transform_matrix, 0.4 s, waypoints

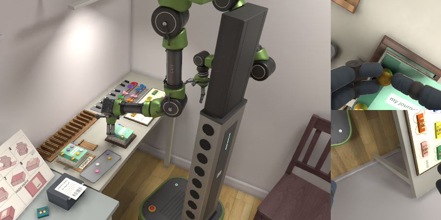R 189 -221 189, 41 0 -91, 91 0 41, 126, tips 0 -75 146, 12 74 147, -12 74 147. L 377 259 54, 0 1 -100, 64 -77 -1, 10, tips 0 14 128, 12 -12 129, -12 -14 130. Base. Camera -586 1140 1179, 47 -66 -59, -78 -62 8
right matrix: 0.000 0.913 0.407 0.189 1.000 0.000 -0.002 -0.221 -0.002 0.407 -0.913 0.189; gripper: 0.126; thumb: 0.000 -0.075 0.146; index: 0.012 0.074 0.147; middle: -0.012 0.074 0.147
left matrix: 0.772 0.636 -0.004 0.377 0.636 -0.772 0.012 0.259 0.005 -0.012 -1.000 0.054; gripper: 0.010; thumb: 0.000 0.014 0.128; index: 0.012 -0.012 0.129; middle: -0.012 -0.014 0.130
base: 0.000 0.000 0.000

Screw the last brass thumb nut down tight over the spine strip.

right matrix: 0.000 0.914 0.407 0.189 1.000 0.000 -0.001 -0.221 -0.001 0.407 -0.914 0.189
left matrix: 0.941 -0.339 0.004 0.377 -0.339 -0.941 0.006 0.259 0.001 -0.007 -1.000 0.054; gripper: 0.000; thumb: 0.000 0.010 0.126; index: 0.012 -0.009 0.128; middle: -0.012 -0.010 0.128
